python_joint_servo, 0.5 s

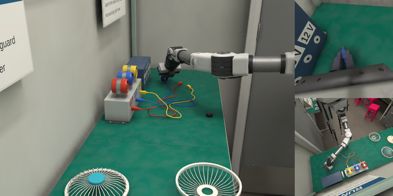R joints 16 85 95 61 93 43 -1, 720 -612 816, 15 -63 -76, -97 -23 0, 12. Torso joints 584. Base. Camera 973 953 1365, -9 -92 -39, -99 10 0
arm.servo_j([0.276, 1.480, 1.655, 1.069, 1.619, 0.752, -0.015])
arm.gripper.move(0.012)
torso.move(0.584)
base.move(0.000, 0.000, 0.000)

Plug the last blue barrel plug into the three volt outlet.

arm.servo_j([0.183, 1.653, 1.756, 1.325, 1.900, 0.846, -0.743])
arm.gripper.move(0.000)
